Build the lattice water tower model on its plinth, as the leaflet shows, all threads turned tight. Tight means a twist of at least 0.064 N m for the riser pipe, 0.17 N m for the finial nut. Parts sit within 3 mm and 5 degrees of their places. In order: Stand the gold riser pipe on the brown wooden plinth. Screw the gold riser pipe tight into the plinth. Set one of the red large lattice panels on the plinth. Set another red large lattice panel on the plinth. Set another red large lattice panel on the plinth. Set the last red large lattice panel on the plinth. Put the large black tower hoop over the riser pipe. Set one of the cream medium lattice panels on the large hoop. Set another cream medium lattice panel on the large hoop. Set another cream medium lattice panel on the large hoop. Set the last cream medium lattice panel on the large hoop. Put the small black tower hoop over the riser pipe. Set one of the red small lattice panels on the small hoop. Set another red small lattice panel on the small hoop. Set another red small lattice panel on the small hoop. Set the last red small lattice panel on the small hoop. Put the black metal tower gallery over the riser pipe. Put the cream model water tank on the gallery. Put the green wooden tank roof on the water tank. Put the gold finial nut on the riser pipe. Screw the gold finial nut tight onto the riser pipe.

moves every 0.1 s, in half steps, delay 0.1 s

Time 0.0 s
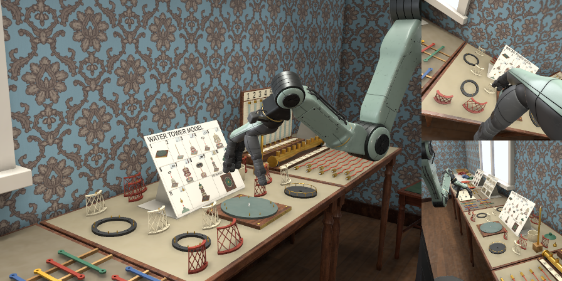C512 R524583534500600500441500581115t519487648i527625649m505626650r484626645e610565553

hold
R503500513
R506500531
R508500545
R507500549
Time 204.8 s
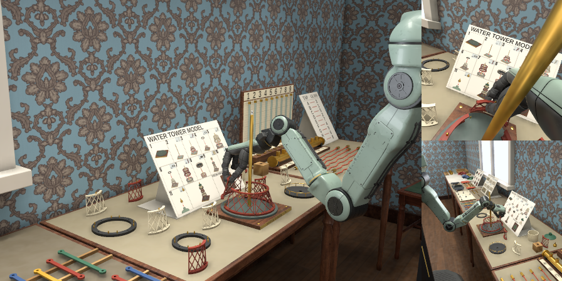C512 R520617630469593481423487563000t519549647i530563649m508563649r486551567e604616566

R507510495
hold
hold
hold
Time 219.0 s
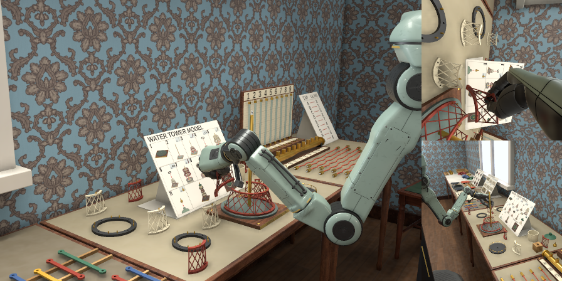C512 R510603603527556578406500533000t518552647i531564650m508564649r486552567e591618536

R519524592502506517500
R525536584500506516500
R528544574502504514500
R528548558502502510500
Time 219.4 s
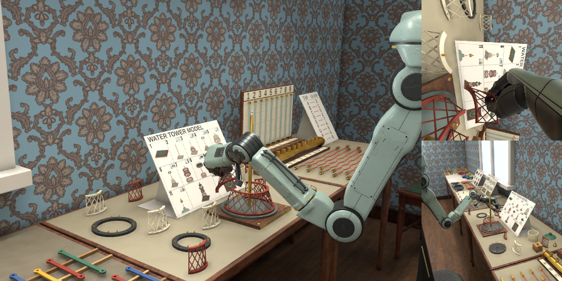C512 R514609623525559577408489538000t518552647i530564649m508564649r486552567e596619542

R526544538501500506500t503511496
R523538516
R518530499
R512520492
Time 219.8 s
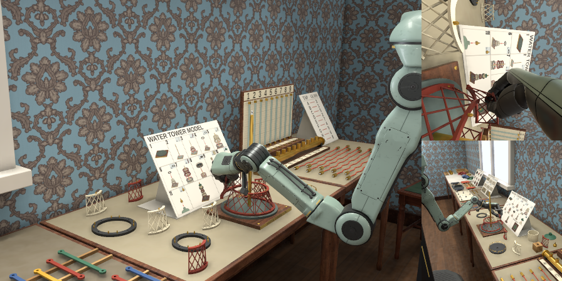C512 R520618631523560577409486539000t518552647i530564649m508563649r486552567e603622542

R505508494
hold
hold
hold
R503500497496500502500
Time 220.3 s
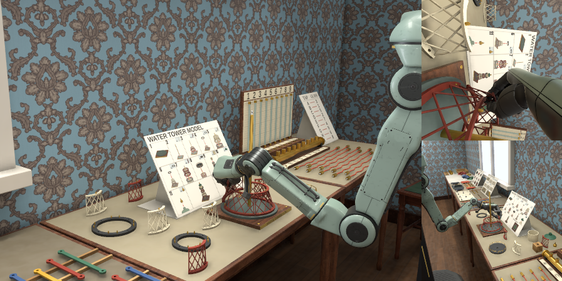C512 R521620630523559577409486538000t518552647i530564649m508563649r486552567e606622540

R505500497493498505500
R505500497493496505500
R505500497491496505500t503510497i498492497
R505502497491498505500
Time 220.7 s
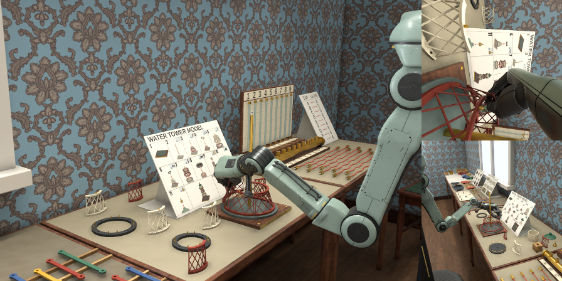C512 R521620629520563575409485538000t518552647i530564649m508563649r486552567e607623540

R505502497491498505500
R505500497491496505500
R504500498492498504500
hold
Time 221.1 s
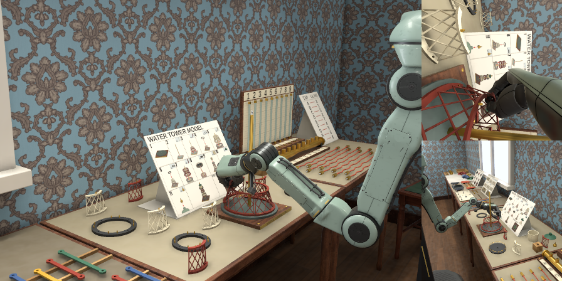C512 R522621628516569570408484536000t518552647i530564649m508563649r486552567e608623541

R501500498499500502500
hold
R500498500
hold
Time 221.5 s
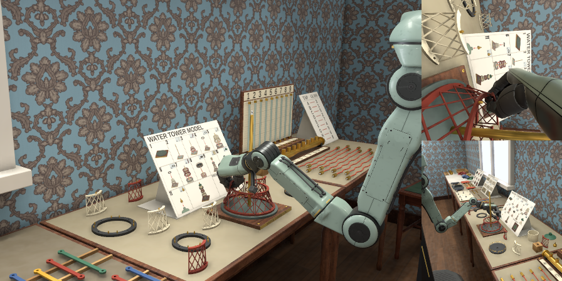C512 R523621628515571569408483537000t518552647i530564649m508563649r486552567e608623541

hold
R500500500498498499500
R500500500497496500500
R500504500497496500500
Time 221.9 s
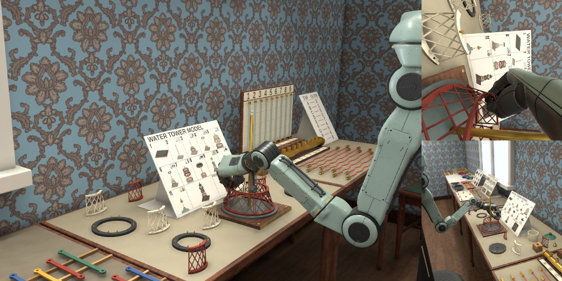C512 R522621628515571569408484536000t518552647i530564649m508563649r486552567e608623541

R500510500
R500512500
R501512498
R503508500
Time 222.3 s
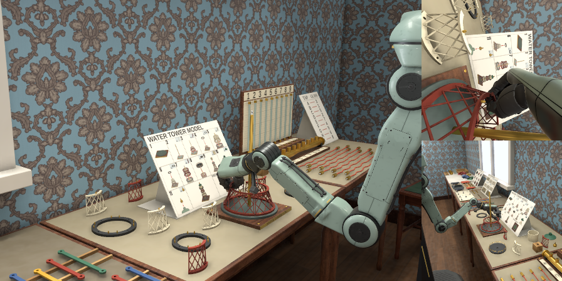C512 R522623628514572568408484535000t518552647i530564649m508563649r486552567e609623541

hold
R500500500t504511496i498491496m499492496
hold
Rt503508497i499493497m499494497
Rt501503499i500498499m500498499
Rt500499500i500501500m500501500
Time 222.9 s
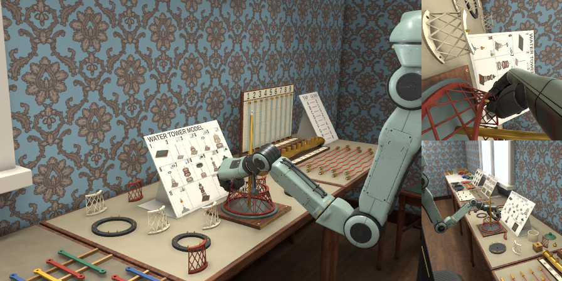C512 R522624628514572568408484535000t518551648i530564649m508563649r486552567e610623540

hold
Ri500501500m500501500
Rt500499500i500501500m500501500
Rt500497500i500503500m500503499
Rt501491500i500507500m501508499r500499503
Rt501486500i500509500m501511500r500499506
Rt501485500m500508501r500499506
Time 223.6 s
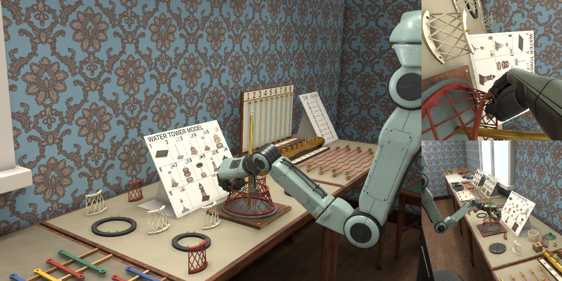C512 R522624628514572568408484535006t519545648i530571649m508570648r486551569e610623540

Rt501493501r500499507
Rt500499501i501501501r500499506
Rt500502501m500500501r500498505
Rt500502500
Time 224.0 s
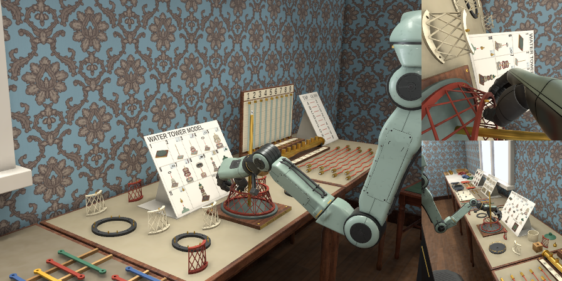C512 R522624628514572568408484535022t519535649i531576650m508576649r487549578e609623540

hold
hold
R500488497
R501474493503502500500
R502464491505504497500
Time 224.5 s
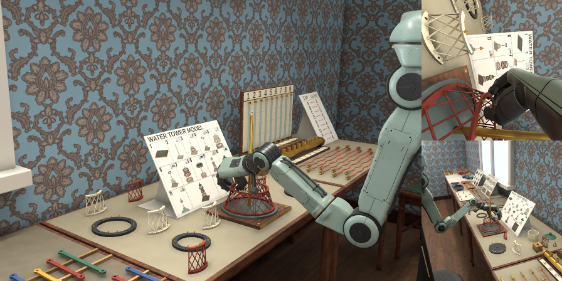C512 R522622627514572568408484535020t519536649i531576650m508576650r487548579e609623541

R503460490
R498464483
R490464474497498503500
R481458457492492509500
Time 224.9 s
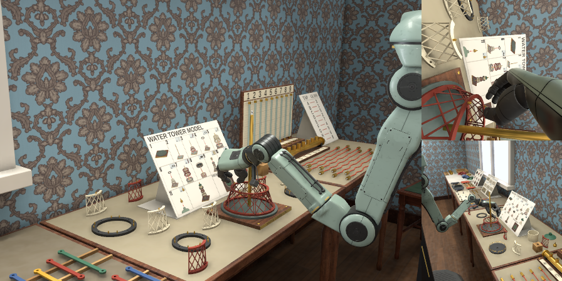C512 R522614624515570570408485536020t519536649i531576650m508576650r487548579e606622541

R474450443487486513500
R470442432483484517500
R466436427481484521500
R466434427481482521500
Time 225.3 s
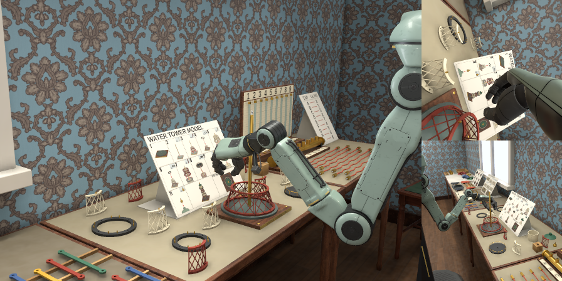C512 R517605613502576564407478529020t519536649i531576650m508576650r487548579e603622542

R466434427480480522500
R466434427478480524500
R468434428478482524500
R468434428478482524500
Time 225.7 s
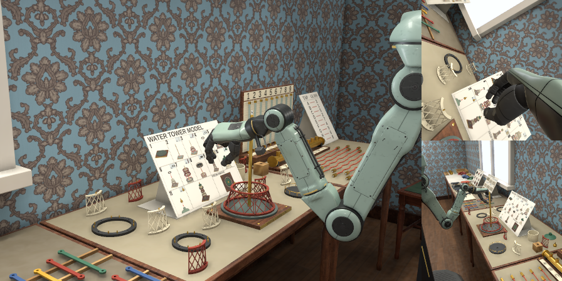C512 R508590596480583552408466520020t519536649i531576650m508576650r487548579e596619543

R465436428478480524500
R465436428480480522500
R465434428480482522500
R465436428481482521500
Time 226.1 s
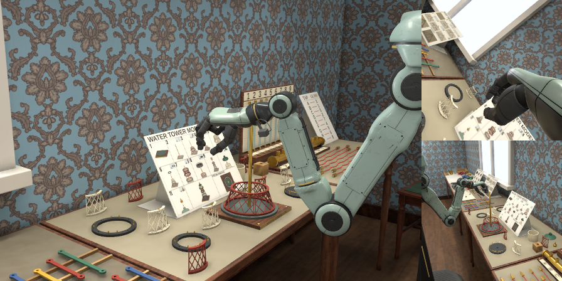C512 R499574577457584532414451513020t519536649i531576650m508576650r487548579e589616545

R465438428482484519500
R465436426483484517500
R466438427486486517500
R469444434489488514500
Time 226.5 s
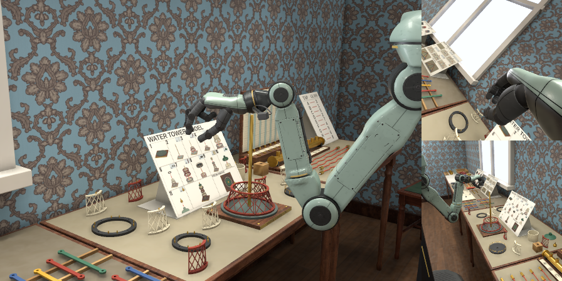C512 R491560560443580516420441509020t519536649i531576650m508576650r487548579e579612544

R472452442491490511500
R478464457494492508500
R485476470496494505500
R491488485497496503500
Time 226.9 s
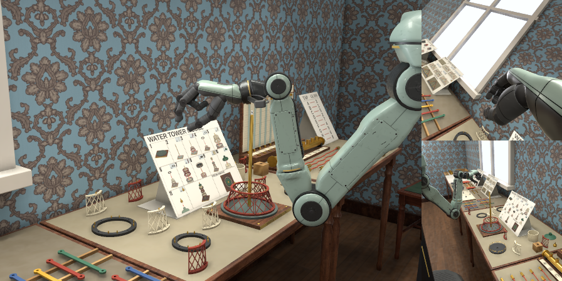C512 R485550548436577507424436508020t519536649i531576650m508576650r487548579e571607541

hold
hold
hold
B500500498
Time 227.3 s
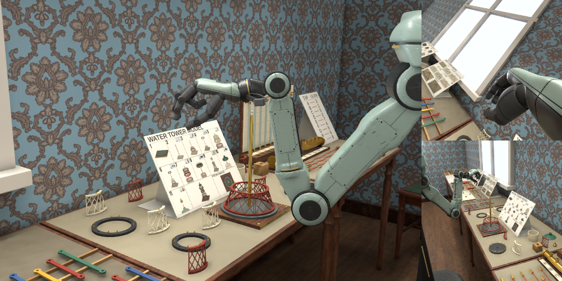C512 R484549547436576506424435507020t519536649i531576650m508576650r487548579e570607541

B500500492
B500500484
B500500476
B500500468
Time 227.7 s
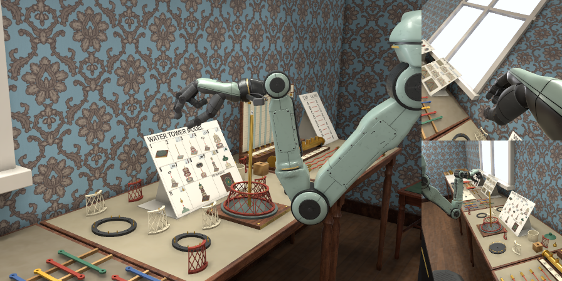C512 R484549552436576508424435510020t519536649i531576650m508576650r487548579e570607543

R502500501 B500500460
B500500454
R500498503 B500500449
B500500444
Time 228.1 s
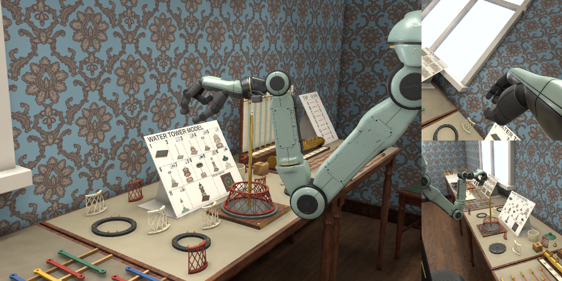C512 R489549573437576516426435519020t519536649i531576650m508576650r487548579e572607552

R502500501 B500500440
B500500438
B500500436
B500500435
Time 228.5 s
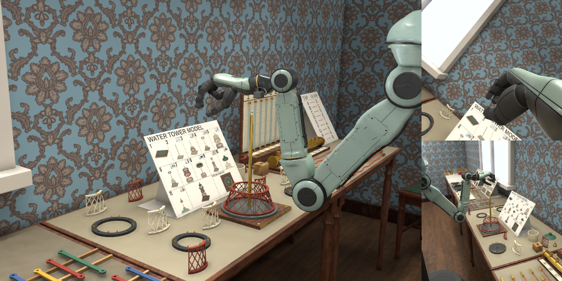C512 R499549602441576528431435533020t519536649i531576650m508576650r487548579e577607565

B500500435
B500500437
B500500440
B500500444
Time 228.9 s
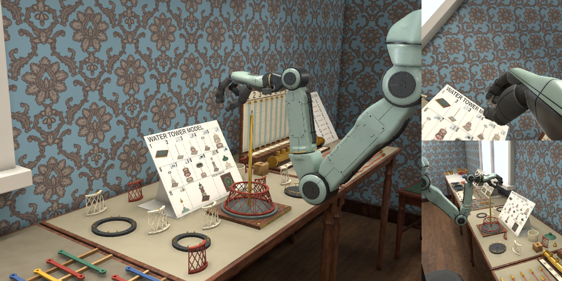C512 R514549627447576537438435544020t519536649i531576650m508576650r487548579e586607579

B500500448
B500500454
B500500460
R498500499 B500500467
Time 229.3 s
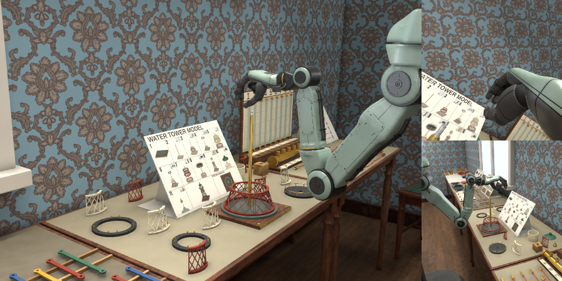C512 R533549650455576546447435555020t519536649i531576650m508576650r487548579e594607588

B500500474
R498500499 B500500483
R497500497 B500500491
hold
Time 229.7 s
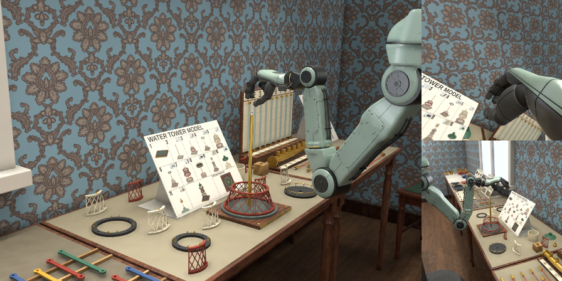C512 R541549657458576549451435558020t519536649i531576650m508576650r487548579e599607592

hold
hold
hold
R502516507t500497500i500503500m500504500
R506536515497498497500t500493500i500507500m500507500
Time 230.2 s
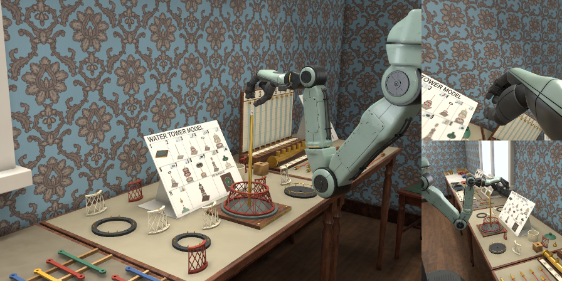C512 R542549657458576549451435558020t519536649i531576650m508576650r487548579e599607592

R508554525495494493500t500490500i500510500m500510500
R508568532492492491500t500492500
R508582538488490486500
R509590540485486483500
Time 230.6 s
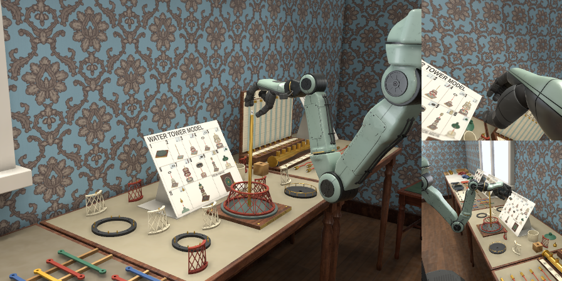C512 R543560662460580545446440559039t519527649i531585650m508585650r487548579e605610590

R509590543485486483500
R511590544485486480500
R511592544485484477500
R509592543485484477500
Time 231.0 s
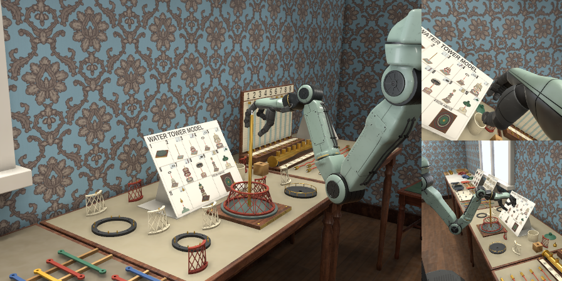C512 R546581671468589531432455558041t519526649i531586650m508586650r487548579e610611591

R507590542485484480500
R507590542485486480500
R509590543488488483500
R507590542491490485500
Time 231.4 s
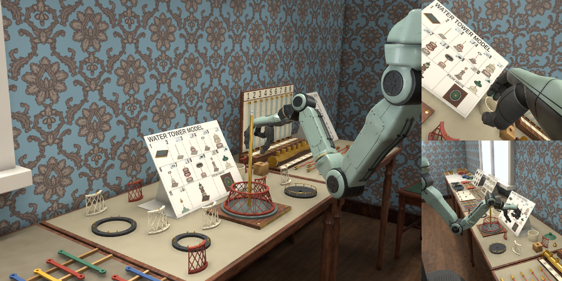C512 R548603680480597516419475553041t519526649i531586650m508586650r487548579e611608596

R510586539496494492500
R509576533
R508560525
R506542518
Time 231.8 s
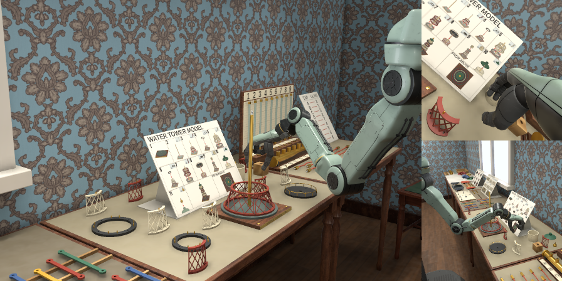C512 R550622688486598511415483550041t519526649i531586650m508586650r487548579e612607598

R504522511
hold
R500500500
hold
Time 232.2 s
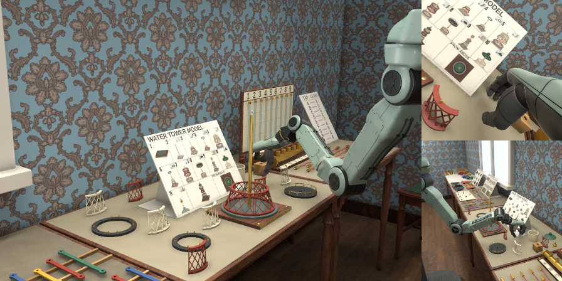C512 R551628691486598511415482550041t519526649i531586650m508586650r487548579e613608598

hold
R500492500e499490502
R500476500e499476502
R500460500e499464502
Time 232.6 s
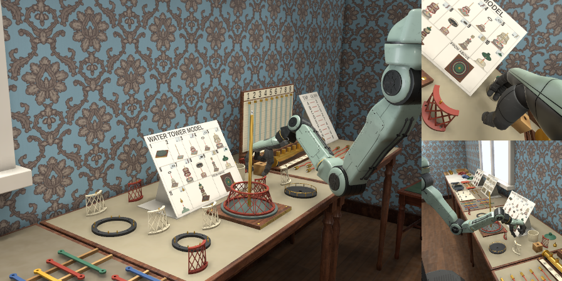C512 R551627691486598512415482550041t519526649i531586650m508586650r487548579e613607598

R501452498e497458503
R500450500e497456503
R500456500e499458502
R500460500498500499500e499458502
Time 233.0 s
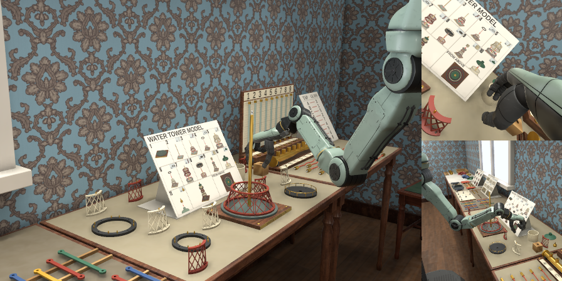C512 R551617691486598512415482550041t519526649i531586650m508586650r487548579e613598598

R500460500e499460502
R498462499e500462500
R498462499e500462497
R500466500e501462496
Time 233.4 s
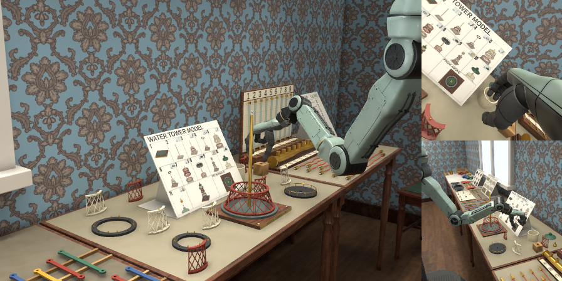C512 R551608691487598511415483550041t519526649i531586650m508586650r487548579e613589599

R500478500e502468494
R500492500
hold
hold
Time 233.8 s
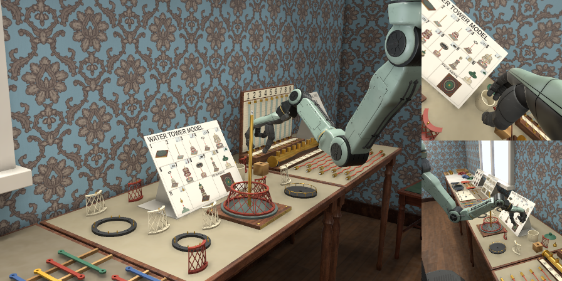C512 R551603691487598511415483550041t519526649i531586650m508586650r487548579e613583598

hold
hold
B501500499
B507500499
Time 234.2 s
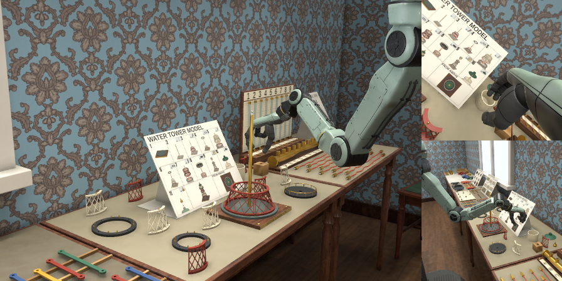C512 R551603691487598511415483550041t519526649i531586650m508586650r487548579e613583598

R498500499 B518500500
B529500500
B538500500
B545500500
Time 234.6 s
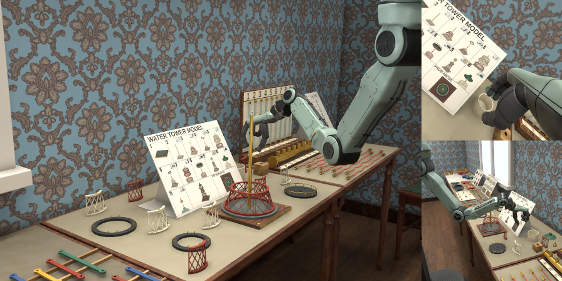C512 R544603696486598511415483550041t519526649i531586650m508586650r487548579e607583602

B551500500
B555500500
B557500500
B556500500
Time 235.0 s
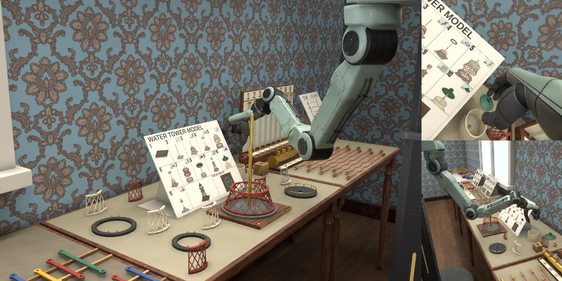C512 R525603711486598511415483550041t519526649i531586650m508586650r487548579e590583616

B553500500
B547500500
B540500500
B531500500
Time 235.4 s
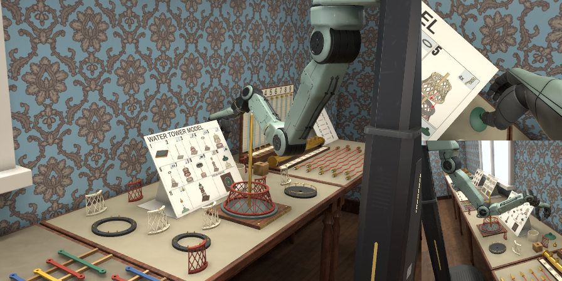C512 R507603725487599511415483550041t519526649i531586650m508586650r487548579e571583630

B521500500
B510500500
hold
hold
